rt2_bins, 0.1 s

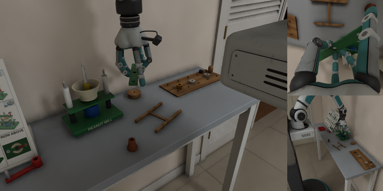R 544 147 1025, 0 0 -100, 56 83 0, 25, tips 0 -22 147, 100 -33 140, 11 16 146, -10 16 146, -98 -32 141. Base. Camera -6 458 1288, 74 -46 -49, -55 -83 -4

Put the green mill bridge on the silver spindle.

0 135 141 139 128 127 104 239 128 128 128 128 128 128 128 128 128 128 128 128 128 128 128 128 128 128
